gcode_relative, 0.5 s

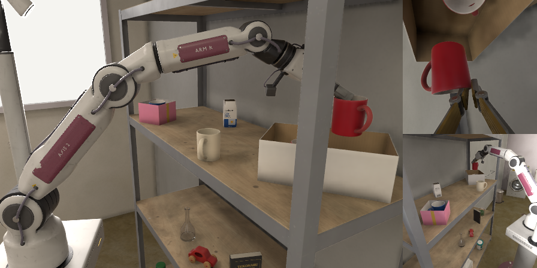R 830 -17 1324, 86 -1 -51, 1 100 0, 8. Camera 398 -757 1460, 9 95 -29, 100 -10 -1

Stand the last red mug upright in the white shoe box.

G91 G1 X10.0 Y-0.4 Z-41.9 A0.0 B0.0 C0.0 S0.0
